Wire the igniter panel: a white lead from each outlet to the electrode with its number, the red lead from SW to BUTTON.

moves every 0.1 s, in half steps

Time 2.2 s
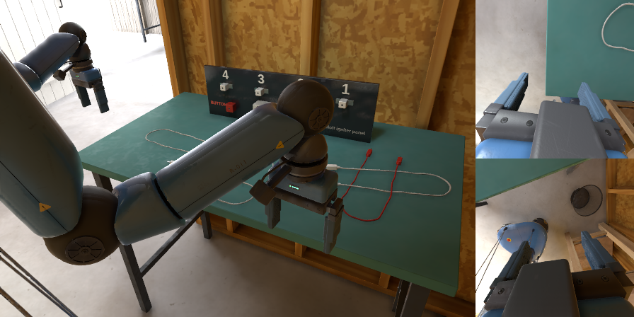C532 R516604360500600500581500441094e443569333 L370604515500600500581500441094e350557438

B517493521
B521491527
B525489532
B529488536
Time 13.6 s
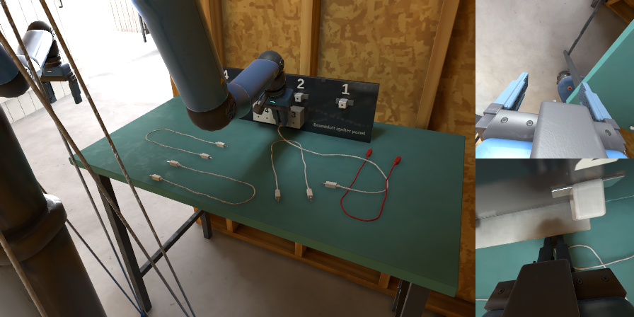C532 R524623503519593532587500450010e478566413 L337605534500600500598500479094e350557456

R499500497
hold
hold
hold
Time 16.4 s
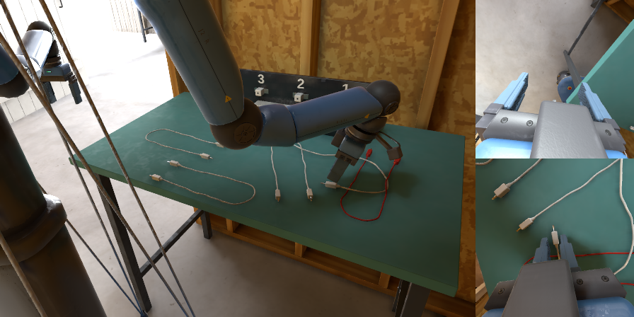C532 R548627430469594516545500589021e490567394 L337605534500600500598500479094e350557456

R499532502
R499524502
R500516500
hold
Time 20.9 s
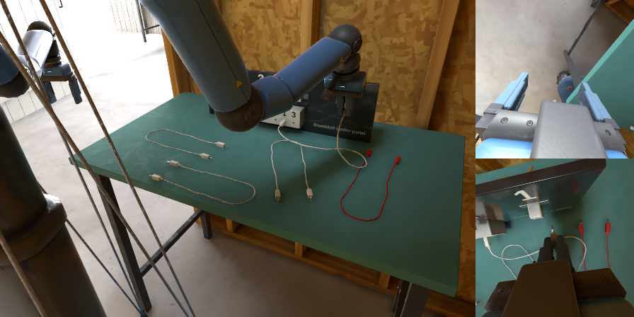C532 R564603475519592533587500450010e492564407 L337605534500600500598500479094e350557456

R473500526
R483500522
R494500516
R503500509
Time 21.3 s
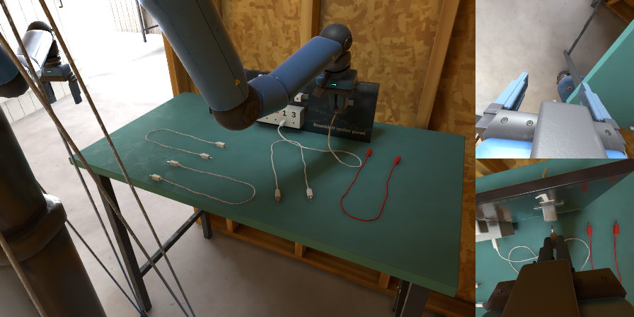C532 R561603479519592533587500450010e491564408 L337605534500600500598500479094e350557456

R506500509
R508500510
R508498513
R507498514
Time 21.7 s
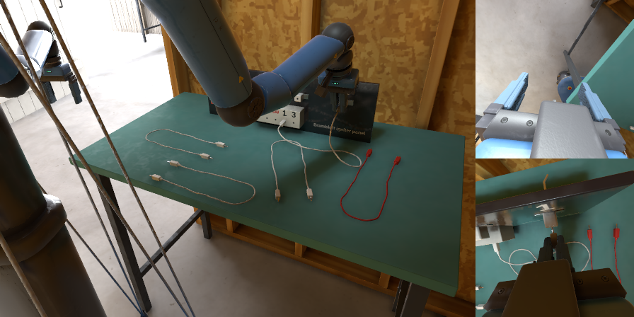C532 R563603482519592533587500450010e492563410 L337605534500600500598500479094e350557456

hold
hold
hold
R510500514
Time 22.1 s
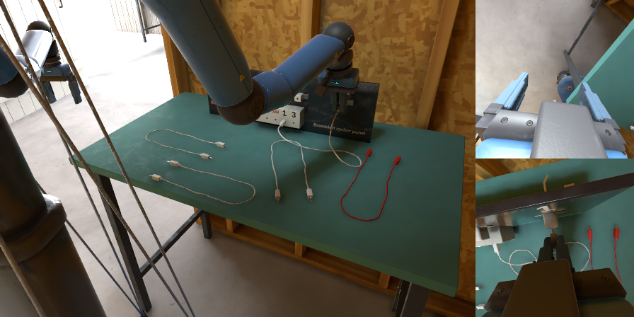C532 R563603482519593533587500450010e493563411 L336605534500600500598500479094e350557456

R513500523
R515500524504500498500
R517500528
R517500528
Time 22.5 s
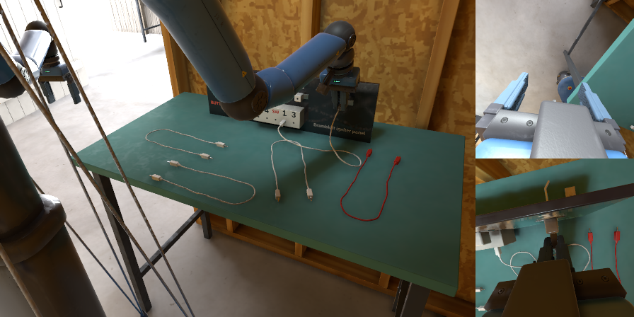C532 R564603484518593532586501450010e495561413 L336604533500600500598500479094e350557456

R514500522
R508500513
R503500502502500497500
R500500500501500498500
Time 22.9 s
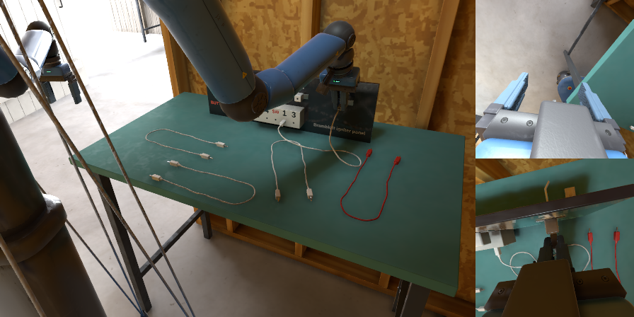C532 R564603484519593533586500450010e494562412 L336605534500600500598500479094e350557456

R498500496500500500500
hold
hold
R497500498500500500511
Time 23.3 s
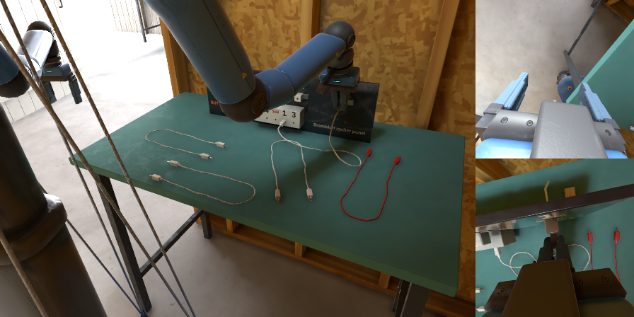C532 R564603484519593533586500450010e494562412 L337605534500600500598500479094e350557456

hold
hold
hold
hold
hold
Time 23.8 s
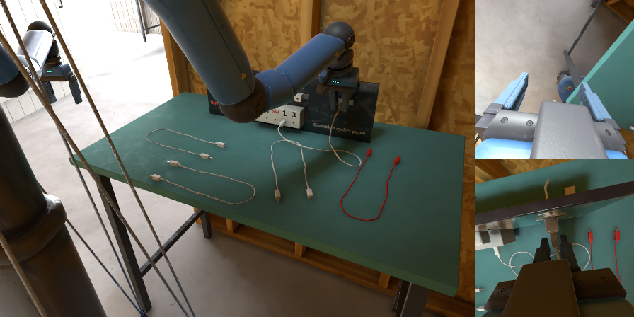C532 R563603483519593533586500450021e494562412 L337605534500600500598500479094e350557456

hold
hold
hold
hold
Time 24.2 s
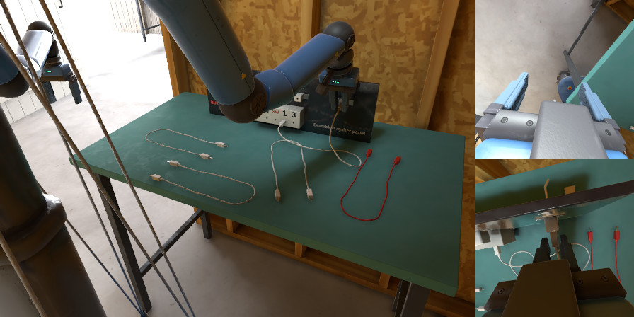C532 R563603483519593533586500450021e494562412 L337605534500600500598500479094e350557456

R500498500
hold
hold
hold
R502484494
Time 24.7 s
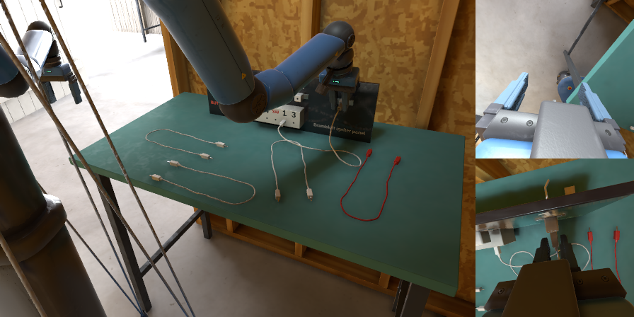C532 R564603483519593533586500450021e494562412 L337605534500600500598500479094e350557456

R506472480
R530480455499504502500
R558498435497510501500
R579526428497512501500
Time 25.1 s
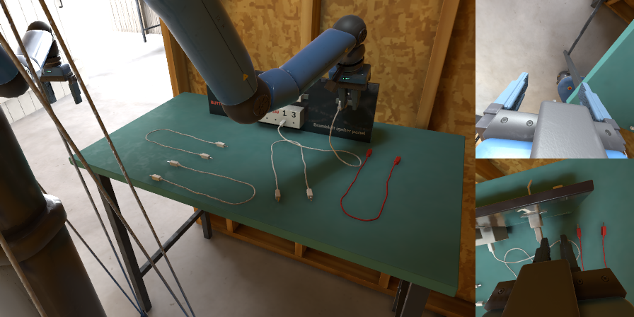C532 R570600475520593531585500447021e496562409 L336605534500600500598500479094e350557456

R588550429499512502500
R589562432499512502500
R585568437497512501500
R571566447497510501500
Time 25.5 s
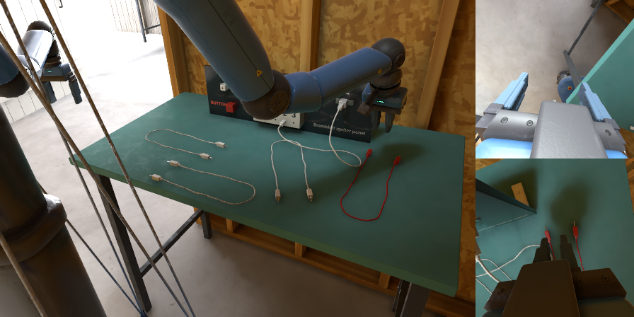C532 R590613460521594528580501439021e506558407 L337605534500600500598500479094e350557456

R555560457498508499500
R534546474498504499500
R516532487
R505518496
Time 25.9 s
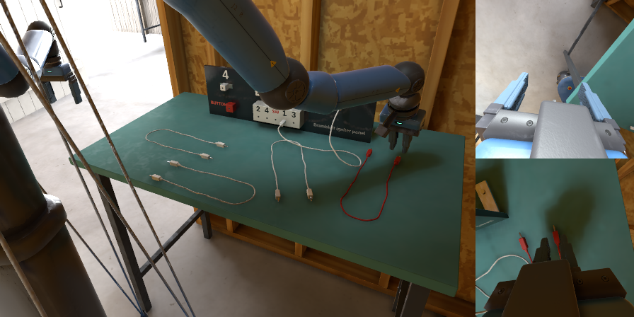C532 R598623454521594526577500437021e513554407 L337605534500600500598500479094e350557456

hold
hold
hold
R500512500500498500500
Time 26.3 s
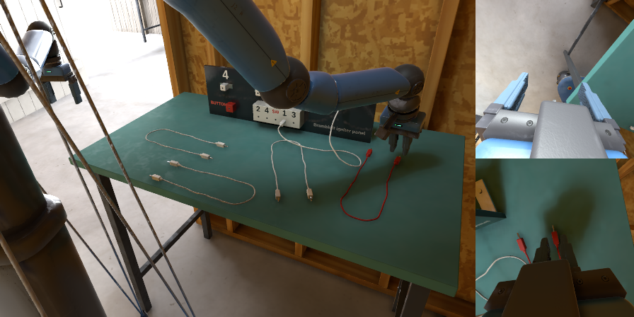C532 R598624454522594526577500437021e513554407 L337605534500600500598500479094e350557456

R500524500500494500500
R500532500500494500500
R500532500500496500500
R500524500
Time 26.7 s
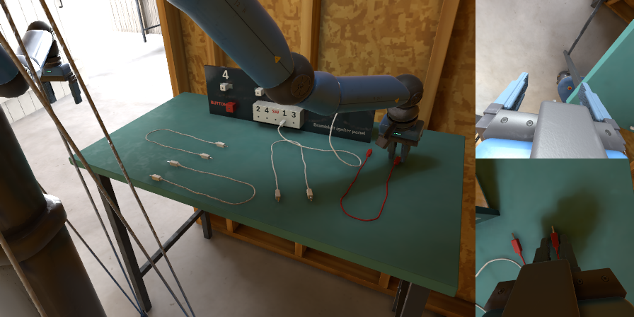C532 R598630454521594527580500439021e516552408 L337605534500600500598500479094e350557456

R498514499
R498506499
hold
hold
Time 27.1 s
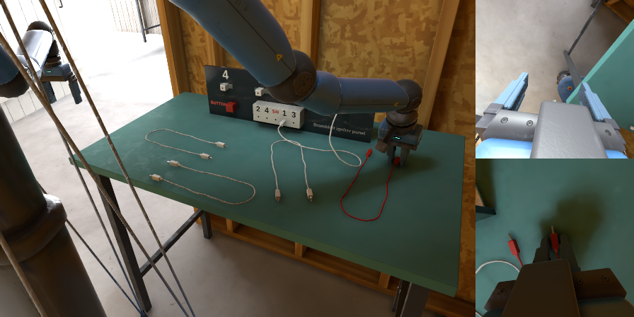C532 R598633454521594527580500440021e516551408 L337605534500600500598500479094e350557456

R500500500500498500478
hold
R500500500500500500500
hold
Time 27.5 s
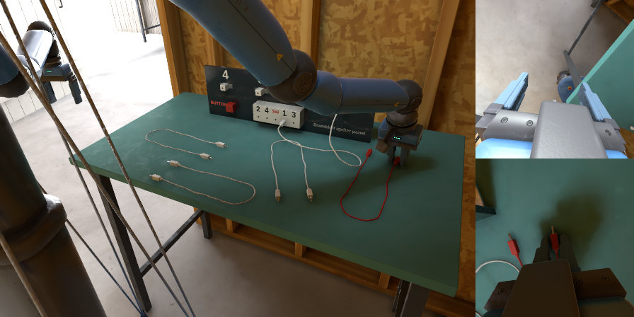C532 R598633454520594527580500440021e517551408 L337605534500600500598500479094e350557456

hold
hold
hold
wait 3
R498482499
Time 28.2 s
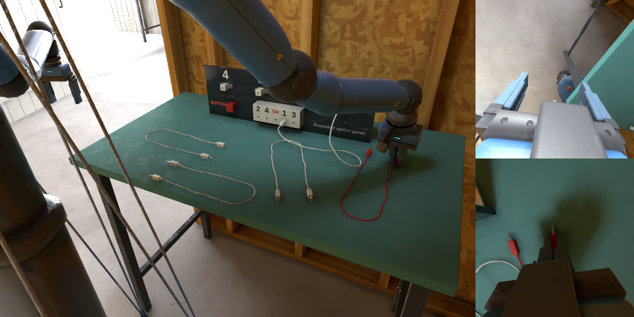C532 R598633454520594527580500440010e517551408 L337605534500600500598500479094e350557456

R491462499
R472442498
R448426499500498500500
R425422498500496500500
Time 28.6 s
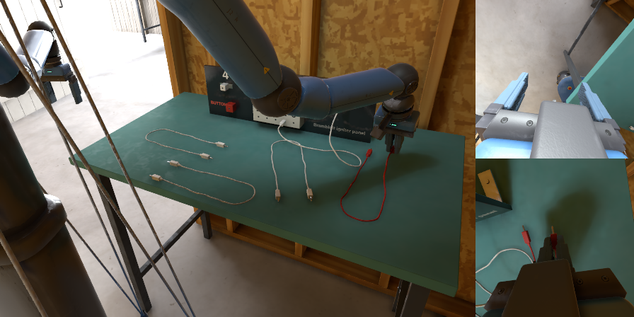C532 R592621453521594527580500441010e507558405 L337605534500600500598500479094e350557456

R407426499500496500500
R397436504499496502500
R391446509501494503500
R389462522
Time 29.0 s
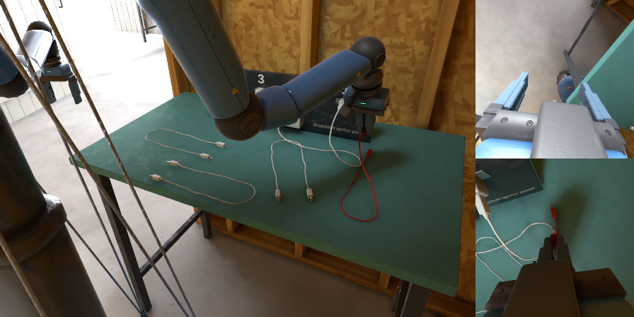C532 R570606454520594528582499443010e490566399 L336605534500600500598500479094e350557456

R388478539499496502500
R391492552499494502500
R393504563502494501500
R399516572502496501500
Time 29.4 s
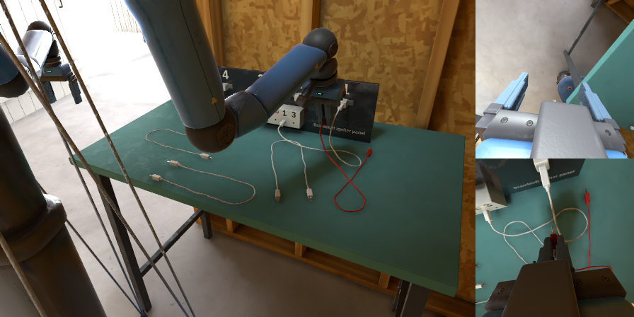C532 R546604464519594528584499446010e477570397 L337605534500600500598500479094e350557456

R406522577500496500500
R413528581500496500500
R417534582
R422540585502496501500
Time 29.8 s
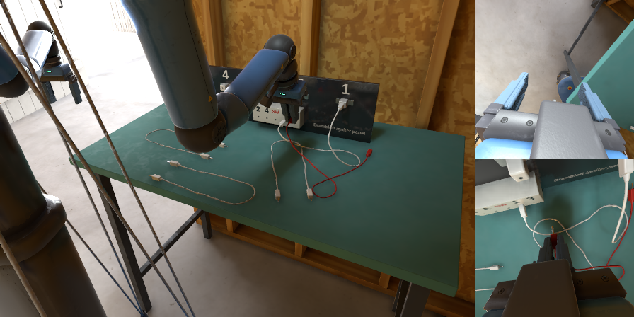C532 R528609479518594528585499448010e473570399 L337605534500600500598500479094e350557456

R430542588
R449544581502498501500
R467544567
R488536547502498501500
